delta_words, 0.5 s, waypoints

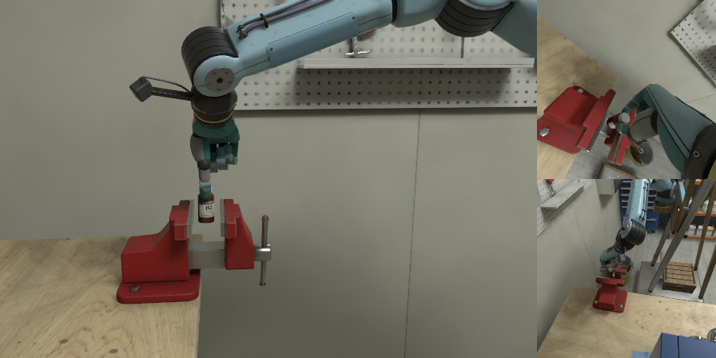R -103 214 860, 0 100 0, -10 0 99, 7, tips 17 31 124, 17 62 125, 6 45 62, -10 43 56, -22 42 51. Camera 377, 0 23 97, 100 0 0

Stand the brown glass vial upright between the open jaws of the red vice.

R down 42 away 1 tipaway 0 close 7t501508498i500492497m500500500r500500500l501499500
